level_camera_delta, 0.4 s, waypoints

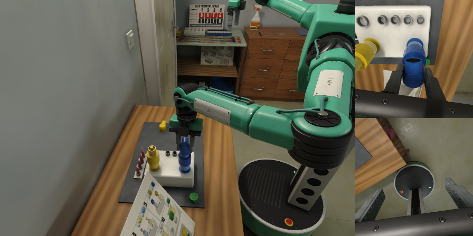R 280 288 1133, 0 100 0, 48 0 88, 110. L 16 560 537, -4 99 -16, 97 0 -26, 37. Base. Camera 764, -1 62 79, 100 2 0

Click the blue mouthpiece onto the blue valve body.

R500500500500500500500 L500499500500498500510 B500500499
